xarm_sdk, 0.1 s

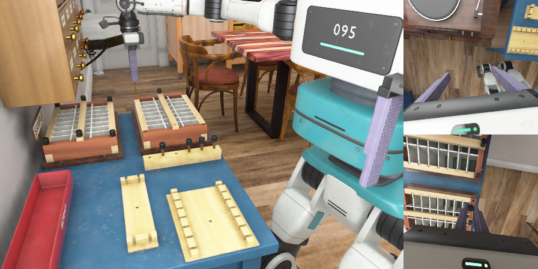R 339 -710 897, 0 1 -100, -23 -97 -1, 17. L 330 290 1029, 0 0 -100, 0 -100 0, 128. Base. Camera 676 406 1263, -43 -77 -47, -87 49 0
right.set_servo_cartesian([338.7, -710.2, 896.7, -179.5, 0.1, -13.1])
right.set_gripper_position(110)
left.set_servo_cartesian([330.3, 289.8, 1029.2, 180.0, 0.0, 0.0])
left.set_gripper_position(850)
base.move(0.0, 0.0, 0.0)

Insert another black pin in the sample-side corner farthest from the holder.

right.set_servo_cartesian([336.9, -719.5, 886.7, -180.0, -0.1, -13.1])
right.set_gripper_position(50)
left.set_servo_cartesian([330.2, 289.9, 1029.2, 180.0, 0.0, 0.0])
base.move(-0.1, 0.0, 0.0)
